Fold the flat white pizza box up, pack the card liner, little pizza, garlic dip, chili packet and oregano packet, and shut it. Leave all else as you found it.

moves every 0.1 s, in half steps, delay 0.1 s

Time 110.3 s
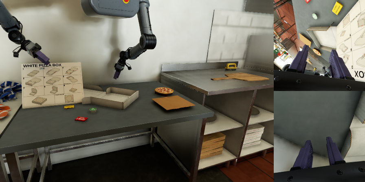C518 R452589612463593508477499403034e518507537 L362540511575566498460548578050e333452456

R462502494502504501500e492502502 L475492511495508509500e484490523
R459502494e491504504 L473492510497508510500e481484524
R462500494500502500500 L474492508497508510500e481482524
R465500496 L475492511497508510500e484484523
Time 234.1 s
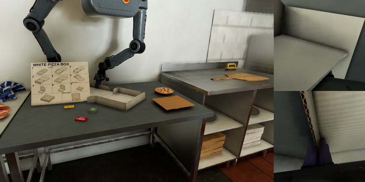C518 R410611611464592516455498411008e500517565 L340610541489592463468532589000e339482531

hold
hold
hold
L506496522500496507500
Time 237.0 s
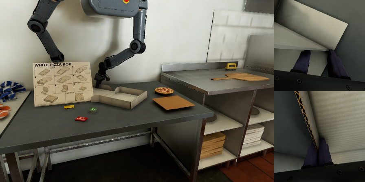C518 R411611612465592516457500410007e501517566 L341608548486591461442524578040e342483535

R511506502 L497500493
R511504504 L494500494
R513504505 L492500493
L491500492
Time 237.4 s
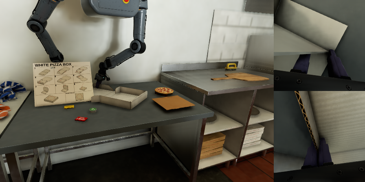C518 R412611612465592516457499410007e501517566 L340608548487591462442524578040e342483534

hold
hold
R512506507 L491500492
R514506508 L489500491
R517506510 L487500490
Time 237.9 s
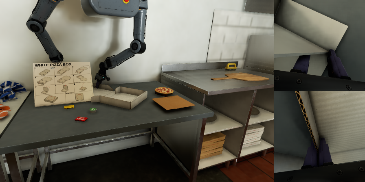C518 R412611612465592515457498410007e502517565 L340608548488592462441524577040e341483534

L487500487
R518506513 L485500486
R520506514 L482500483
R521506515
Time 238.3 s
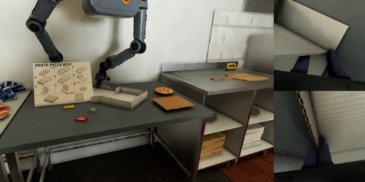C518 R412611612464592515457498410007e502517565 L340608548488592463441524577040e341483533

R523508516 L479500481
R524508519
R525508520 L478500478
L477500477
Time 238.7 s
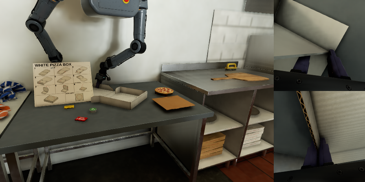C518 R412611612463592514458497410007e502517565 L340608548489592463441524577040e341483533

hold
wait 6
R525508520 L475500476
R527508521 L473500475
R529508522 L472500472
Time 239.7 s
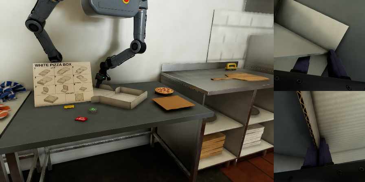C518 R412611612463592513458496409008e502517566 L340608548490593464441524577040e340483533

R531508523
L471500471
R531508526 L469500470
R533508527 L467500469
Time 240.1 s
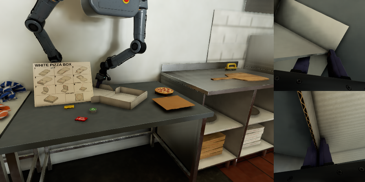C518 R413611612463592513458496409008e502517565 L340608548490593464441524577040e340482532

L467500466
R534508529
hold
hold
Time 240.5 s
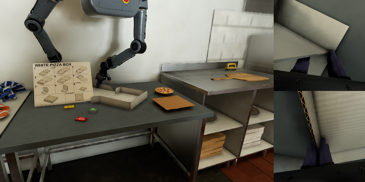C518 R413611612462592512458495409009e502517565 L340608548491593464441524577040e340482532

hold
hold
hold
hold
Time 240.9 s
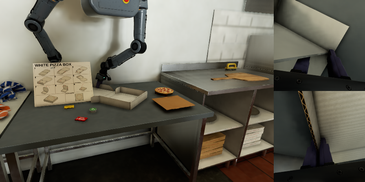C518 R413611612462592512458495409009e502517565 L340608548491593465441524577040e340482532

hold
hold
hold
R532508528509504489500 L466500463
